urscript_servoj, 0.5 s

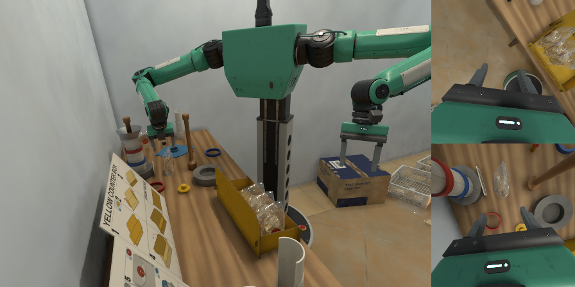R joints 62 59 -84 115 -107 98 11, 437 -337 185, -22 -23 -95, -72 69 0, 77. L joints 53 94 -73 132 -116 61 -131, 415 439 257, 30 1 -95, 5 -100 0, 69. Torso joints 779. Base. Camera 1131 438 621, -75 -52 -40, -54 84 -8
servoj([1.0787, 1.0369, -1.4641, 2.0085, -1.8744, 1.7043, 0.1859]) # right
rq_move(76) # right
servoj([0.9216, 1.6335, -1.2820, 2.3034, -2.0267, 1.0668, -2.2926]) # left
rq_move(96) # left
set_torso([0.779])
set_base([0.000, 0.000, 0.0000])

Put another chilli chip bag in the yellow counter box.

servoj([1.0678, 1.0743, -1.4578, 1.9797, -1.8375, 1.6740, 0.2688]) # right
servoj([0.9224, 1.6335, -1.2812, 2.3034, -2.0256, 1.0682, -2.2931]) # left
set_base([0.000, 0.000, 0.0004])
